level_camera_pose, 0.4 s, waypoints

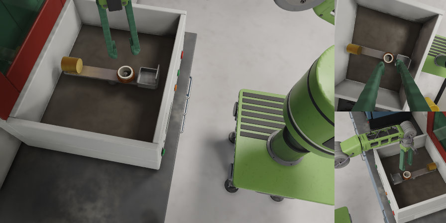R -124 621 510, -1 100 0, 97 1 23, 42. Camera 939, 1 90 43, 100 -1 0
R469655377499600500597501523042

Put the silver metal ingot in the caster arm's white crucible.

R469653377500600500597500523042
